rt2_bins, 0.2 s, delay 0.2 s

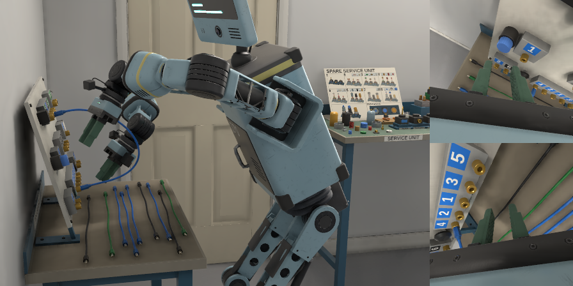R 556 -47 119, 63 13 -77, -50 -69 -53, 25. L 605 220 307, 55 19 -82, 29 -96 -3, 31. Base. Camera 611 1815 674, -22 -95 -23, -97 22 1

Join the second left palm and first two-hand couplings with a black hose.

0 127 112 119 109 134 111 189 123 143 96 130 123 142 176 128 128 128
